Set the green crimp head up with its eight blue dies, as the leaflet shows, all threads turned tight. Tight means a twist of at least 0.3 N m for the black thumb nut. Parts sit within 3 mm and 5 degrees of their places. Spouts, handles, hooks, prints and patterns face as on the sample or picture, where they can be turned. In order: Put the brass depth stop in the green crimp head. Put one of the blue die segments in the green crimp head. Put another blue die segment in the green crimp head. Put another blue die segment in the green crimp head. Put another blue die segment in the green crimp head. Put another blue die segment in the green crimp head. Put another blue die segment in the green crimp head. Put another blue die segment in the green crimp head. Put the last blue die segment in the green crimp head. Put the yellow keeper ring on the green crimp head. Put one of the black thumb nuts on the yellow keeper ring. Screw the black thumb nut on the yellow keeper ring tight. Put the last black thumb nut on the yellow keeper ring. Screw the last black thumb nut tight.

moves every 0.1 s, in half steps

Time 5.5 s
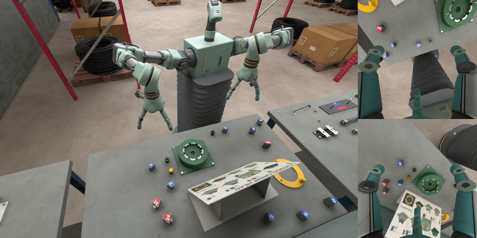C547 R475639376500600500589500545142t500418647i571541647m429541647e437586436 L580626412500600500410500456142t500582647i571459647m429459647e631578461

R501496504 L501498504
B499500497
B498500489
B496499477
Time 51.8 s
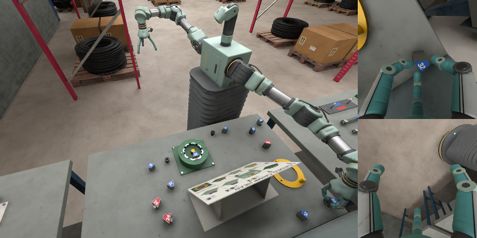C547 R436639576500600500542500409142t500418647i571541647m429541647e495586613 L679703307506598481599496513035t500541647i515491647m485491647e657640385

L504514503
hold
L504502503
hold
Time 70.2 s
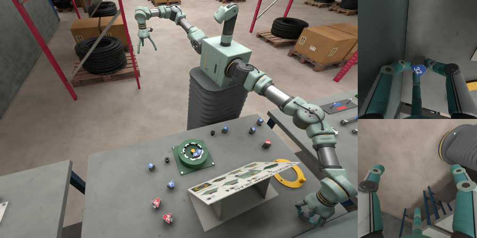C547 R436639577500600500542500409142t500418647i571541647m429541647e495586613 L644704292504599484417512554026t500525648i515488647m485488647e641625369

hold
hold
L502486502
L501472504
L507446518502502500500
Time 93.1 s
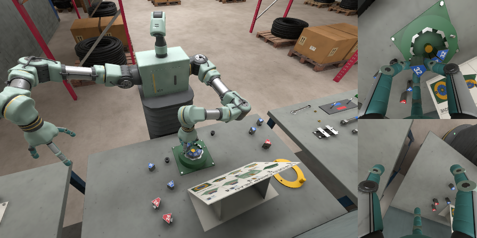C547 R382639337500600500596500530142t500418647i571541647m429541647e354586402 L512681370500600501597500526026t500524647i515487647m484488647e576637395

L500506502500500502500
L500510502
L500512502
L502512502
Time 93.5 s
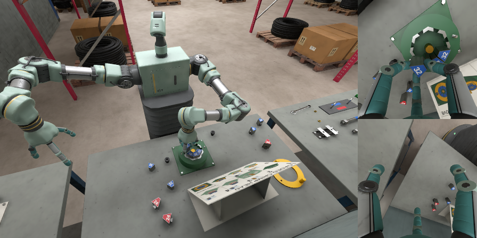C547 R382639337500600500596500530142t500418647i571541647m429541647e354586402 L512682370499600501597501526026t500524647i515487647m484488647e576638396

L502512502
L502512502
L502512502
L503512505
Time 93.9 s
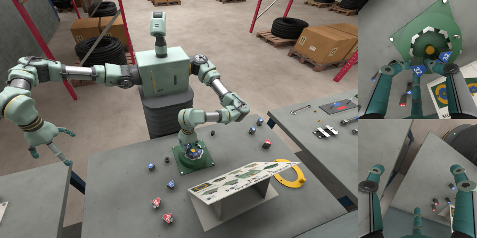C547 R382639337500600500596500530142t500418647i571541647m429541647e354586402 L512685370499600501597501526026t500524647i515487647m484488647e576640396

L503512505
L503512505
L502512502
L502512502
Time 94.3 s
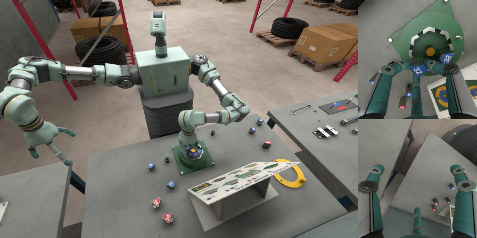C547 R382639337500600500596500530142t500418647i571541647m429541647e354586402 L512687370499600501597501526026t500524647i515487647m484488647e576642397

L502512502
L501514504
L501514504
L501514504e500506502
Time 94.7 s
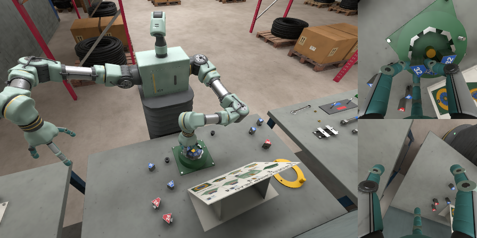C547 R382639337500600500596500530142t500418647i571541647m429541647e354586402 L512690370499600501597501526026t500524647i514487647m484488647e576643397

L502512502
L502512502e502498500
L502512502e500500500
L502512502e500502500
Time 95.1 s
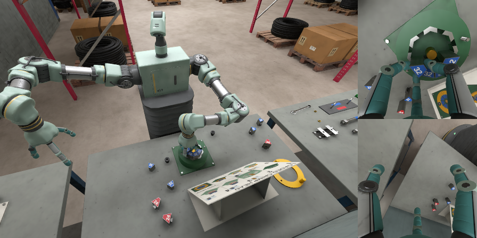C547 R382639337500600500596500530142t500418647i571541647m429541647e354586402 L512693370499600501597501526026t500524647i514487647m484488647e576644398

L502512502e500502500
L502512502
L502510502
L502508502
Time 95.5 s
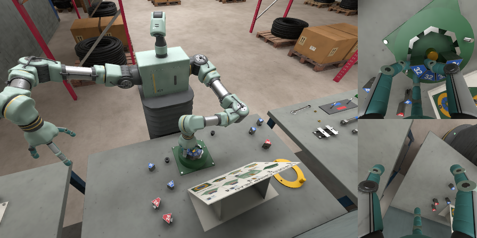C547 R382639337500600500596500530142t500418647i571541647m429541647e354586402 L512695370499600501597501526026t500524647i515487647m484488647e577644398

L502506502
hold
L502496502
hold
hold
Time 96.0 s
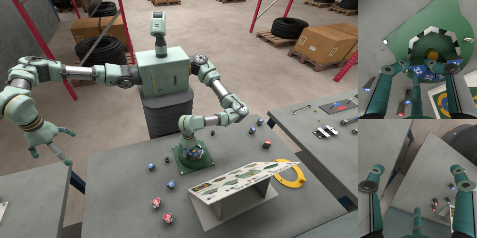C547 R382639337500600500596500530142t500418647i571541647m429541647e354586402 L512695370499600501597501526026t500524647i514487647m484488646e577644398

hold
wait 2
Lt500497499i500503500m501503500
Lt500499500i500501500m500501500
L502486502t500501500i501500500m499500500
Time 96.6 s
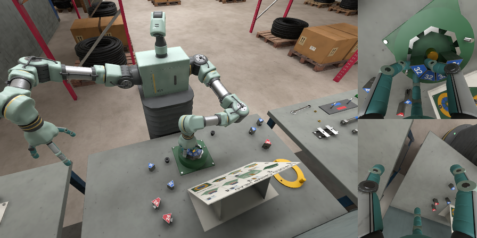C547 R382639337500600500596500530142t500418647i571541647m429541647e354586402 L512695370499600501597501526028t500526648i515487647m484488647e577644398

L502472502t500501500i502499500m498499500
L502446502t500502499i503499499m497499499
L503422505500498500500t500503499i504498499m496499499
L512410510500494500500t500509499i513495500m488496500
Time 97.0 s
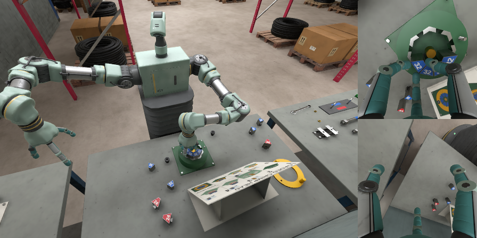C547 R382639337500600500596500530142t500418647i571541647m429541647e354586402 L512689370499600501597501526033t500528647i517485647m482486646e577640397

L531412518500488500500t500506499i511497500m490497500
L569430535500474500500t500503499
L608450552500460500500t500499500i504501500m497499500
L640470570502448500500
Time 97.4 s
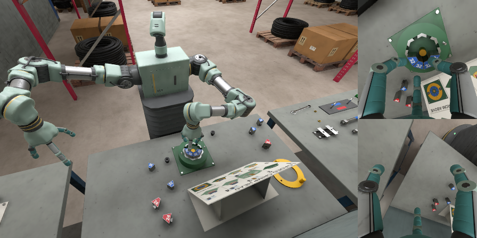C547 R382639337500600500596500530142t500418647i571541647m429541647e354586402 L520678373499600501593501536050t500534646i528483647m472483646e584634400

L658484580502442500500
L666496583502438498500
L668506584500438498500
L666512583501436496500
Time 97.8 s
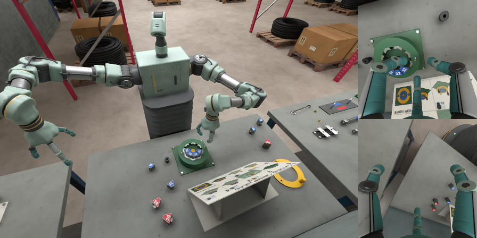C547 R382639337500600500595500530142t500418647i571541647m429541647e354586402 L544676385498600501578501562050t500533647i529484647m472483646e603635418

L666518583500436498500
L667522586500436498500
L667526586500436498500
L669526586500438498500
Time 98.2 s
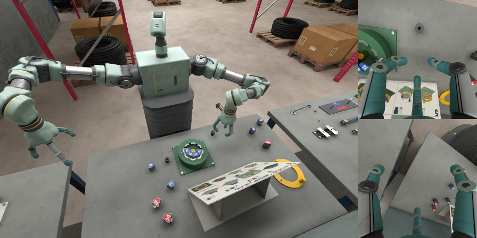C547 R382639337500600500596500530142t500418647i571541647m429541647e354586402 L565679395499600500557500582050t500533647i529484647m472483646e618636445

L668526584500438498500
L668526584500436498500
L668526584500436498500
L668526584500436498500
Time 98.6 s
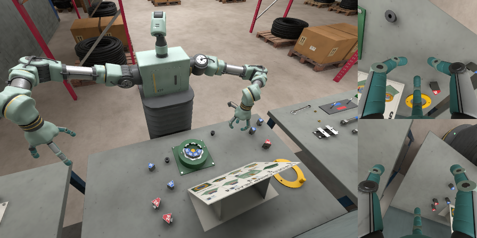C547 R382639337500600500596500530142t500418647i571541647m429541647e354586402 L593684409499600500524500597050t500533647i529484647m472483646e623632472

L668526584500438498500
L668524584500438498500
L668524584501438496500
L666524583501436496500
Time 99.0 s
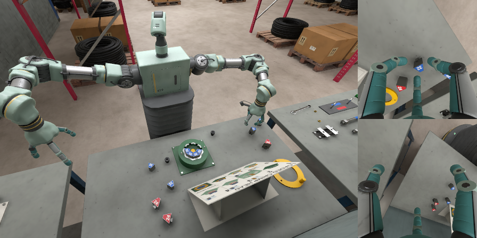C547 R382639337500600500596500530142t500418647i571541647m429541647e354586402 L618688421499600501491499600050t500533647i529484647m472483646e622624491

L660524580501438496500
L636520570498448498500
L604514554498460498500
L565508534
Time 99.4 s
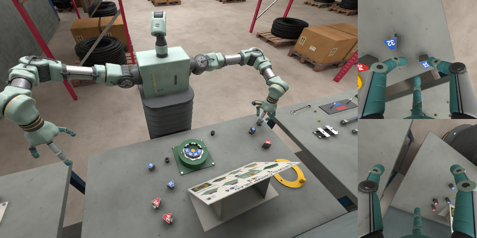C547 R382639337500600500596500530142t500418647i571541647m429541647e354586402 L638692430499600501466499594050t500533647i529484647m472483646e621619497

hold
hold
L503498505500498500500
hold
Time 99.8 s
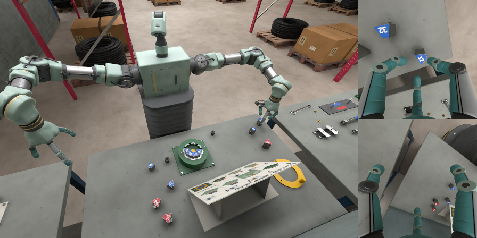C547 R382639337500600500596500530142t500418647i571541647m429541647e354586402 L644693433500600500459500591050t500533647i529484647m472483646e621618498

hold
hold
Lt500508500i491505500m508505500
Li488507501m511507501
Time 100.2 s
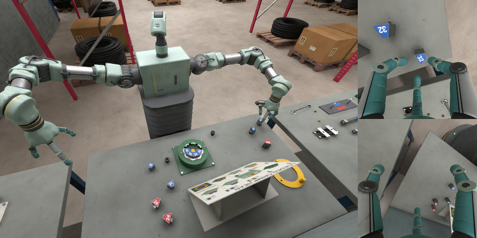C547 R382639337500600500596500530142t500418647i571541647m429541647e354586402 L644693434500600500458500591049t500534647i528484647m473484647e621618498

Lt500507500i488507500m511507501
Lm508505500
Li496502499
Li498501499
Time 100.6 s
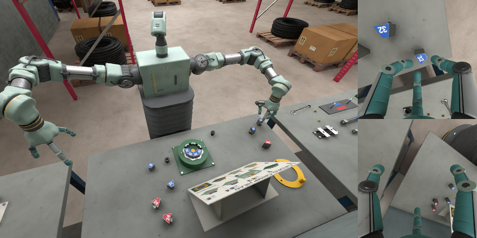C547 R382639337500600500596500530142t500418647i571541647m429541647e354586402 L644693433500600500458500591036t500541647i516491647m484491647e621618498

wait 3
L500506500500498500500
L500516500500496500500
L500534500500494500500
L500546500500494498500
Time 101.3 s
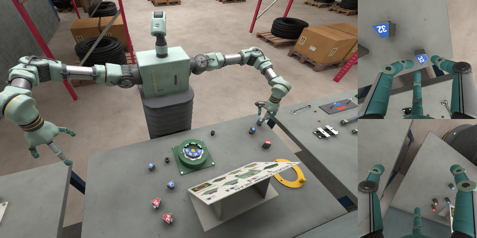C547 R382639337500600500596500530142t500418647i571541647m429541647e354586402 L644695433500600500457500590035t500541647i515491646m485491647e621619497

L500550502
L499546504
L497536506
L497524504
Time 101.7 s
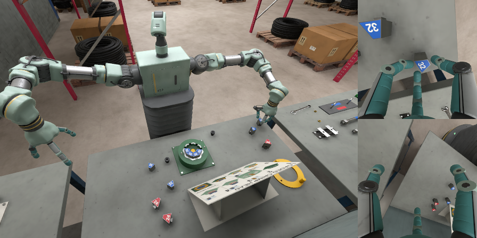C547 R382639337500600500596500530142t500418647i571541647m429541647e354586402 L645702433500600501455500589035t500541647i515491646m485491647e621621496

hold
hold
hold
hold
Lt500488500
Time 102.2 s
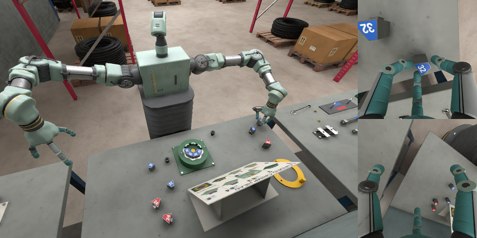C547 R382639337500600500596500530142t500418647i571541647m429541647e354586402 L644704433500600500455500589035t500541647i515491646m485491647e621621496

Lt500480500
hold
Lt500482498
L500498502t500478495i499502500m501503499
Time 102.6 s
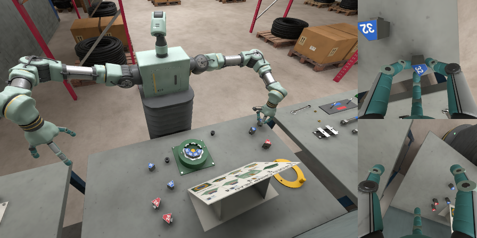C547 R382639337500600500596500530142t500418647i571541647m429541647e354586402 L644704434500600500455500589028t500527648i515489647m485488647e621621496

Lt500475492i499506500m501506498
Lt500473489i499510499m501511497
Lt500473486i498516497m502517495
Lt500475485i497521495m504521493
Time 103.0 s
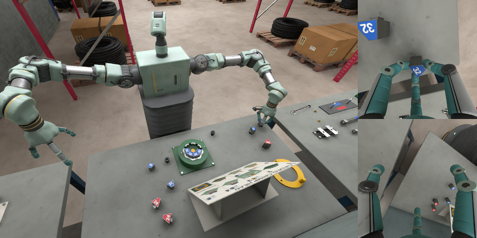C547 R382639337500600500596500530142t500418647i571541647m429541647e354586402 L644704434500600500455500589027t500521649i515485648m484485648e621621496

Lt500478486i495522493m507522492
hold
hold
hold
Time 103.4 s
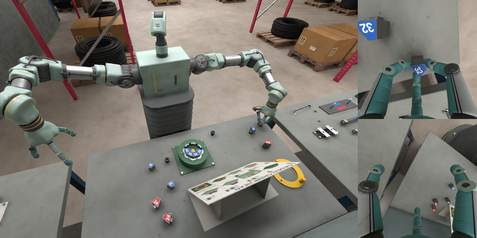C547 R382639337500600500596500530142t500418647i571541647m429541647e354586402 L644704434500600500455500589026t500525648i515488647m485489647e621621496

hold
L498488502
L498478502
L498456502
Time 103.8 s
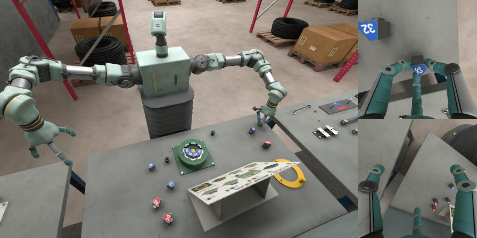C547 R382639337500600500596500530142t500418647i571541647m429541647e354586402 L644703434500600500455500590026t500525648i515489647m485489647e621621496

L496436499500502500500
L481422494500510500500
L460418485500522500500
L426428470500540500500
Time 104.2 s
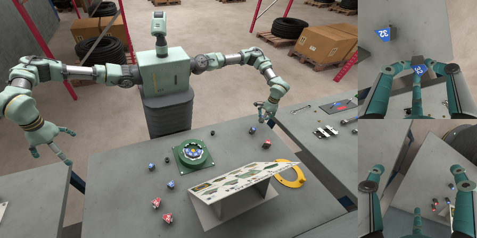C547 R382639337500600500596500530142t500418647i571541647m429541647e354586402 L643694433500600500459500591026t500525648i515489647m485489647e621618498

L392442456500558500500
L362456444500574502500
L343466437500586502500
L333472433500592502500
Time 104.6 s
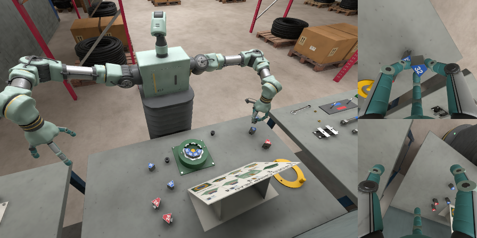C547 R382639337500600500596500530142t500418647i571541647m429541647e354586402 L622686424500600500497500600026t500525648i515489647m485489647e622620495

L329476432500594500500e513560407
L328476430500594500500
L328476430500596500500
L328474430500596500500
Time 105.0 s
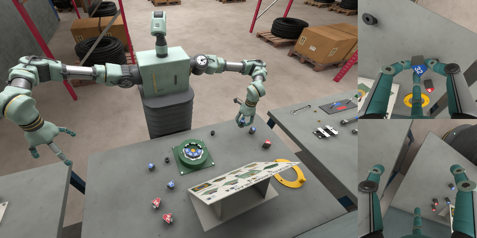C547 R382639337500600500596500530142t500418647i571541647m429541647e354586402 L600684414500600500538499592026t500525648i515489647m485489647e623630480

L328474430500596502500
L328474430500594502500
L328474430500594502500
L327476432500596500500
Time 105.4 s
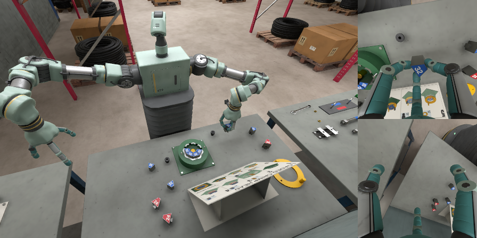C547 R382639337500600500596500530142t500418647i571541647m429541647e354586402 L571680402500600500581500558026t500525648i515489647m485489647e620636454

L327476432500596500500
L327480432500596500500
L327484432500594500500
L327492432500594500500
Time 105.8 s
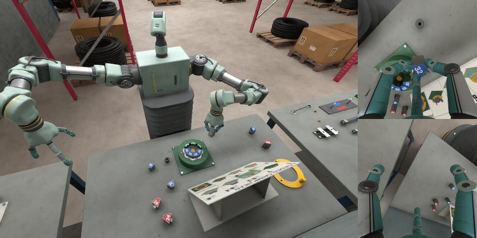C547 R382639337500600500596500530142t500418647i571541647m429541647e354586402 L545678391501600501599499513026t500525648i515489647m485489647e608636425

L329498432500594502500
L339504436500590502500
L354508443500582502500
L384508454498564502500
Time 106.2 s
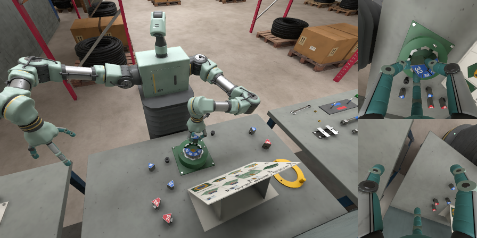C547 R382639337500600500596500530142t500418647i571541647m429541647e354586402 L521679381501600501594499467026t500525648i515489647m485489647e589633403

L416506468498546502500
L452502483498528502500
hold
hold
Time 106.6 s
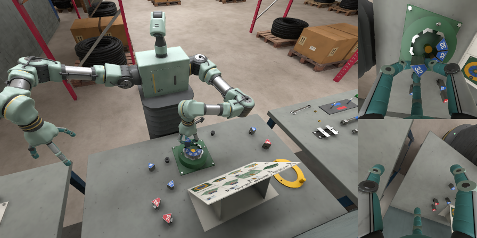C547 R382639337500600500596500530142t500418647i571541647m429541647e354586402 L513680378501600500588499453026t500525648i515489647m485489647e579632397

L498496502
hold
hold
hold
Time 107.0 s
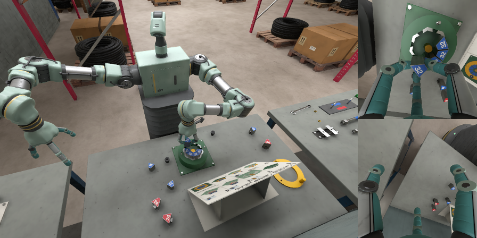C547 R382639337500600500596500530142t500418647i571541647m429541647e354586402 L513680378500600500588500452026t500525648i515489647m485489647e579633396

L499498504
L499502504502500500500
L499506504
L499510504502500498500
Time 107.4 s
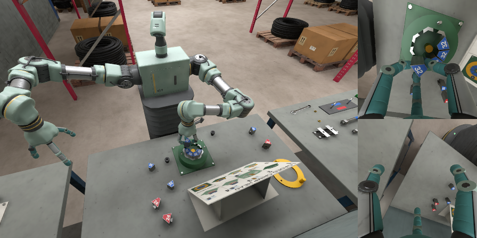C547 R382639337500600500596500530142t500418647i571541647m429541647e354586402 L512681378500600501588500452026t500525648i515489647m485489647e579633396

L499512504
L500512502
L502512502
L502512502
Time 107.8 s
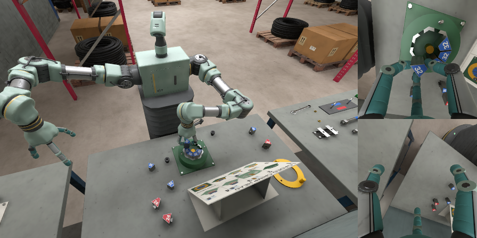C547 R382639337500600500596500530142t500418647i571541647m429541647e354586402 L512683378501600501588500452026t500525648i515489647m485489647e578634396

L504512503
L504512503
L504514503
L502514502
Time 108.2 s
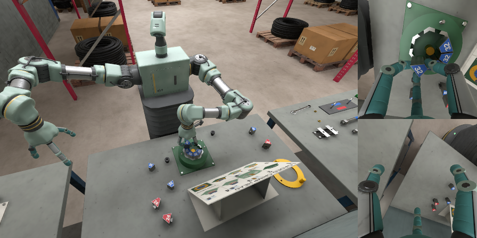C547 R382639337500600500596500530142t500418647i571541647m429541647e354586402 L512686378501600501588500452026t500525648i515489647m485489647e578636397

L502514502
L502512502
L502512502
L502512502
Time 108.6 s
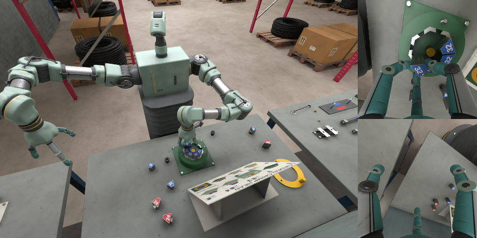C547 R382639337500600500596500530142t500418647i571541647m429541647e354586402 L512688378501600501588500452026t500525648i515489647m485489647e579638397

L502512502
L502512502
L501516504
L501494504
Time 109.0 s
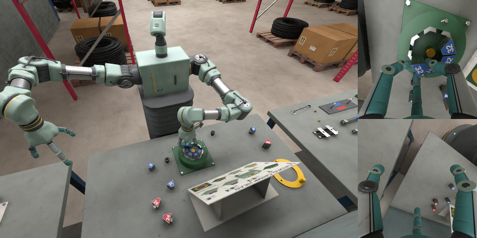C547 R382639337500600500596500530142t500418647i571541647m429541647e354586402 L513689377501600501588500452025t500526648i515490647m486490646e579638397

hold
L500492502
L500494502
hold
